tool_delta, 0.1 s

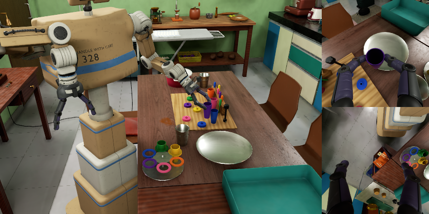R -322 521 883, 0 100 0, 74 0 68, 126, tips 0 -74 146, 0 74 147. L 223 690 1286, 64 62 -45, -58 1 -82, 37, tips 0 27 146, 0 -27 146. Base. Camera 882, -1 48 88, 100 2 0

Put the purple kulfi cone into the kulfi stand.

R500500500 L508556506485500510485t500487496i500519494
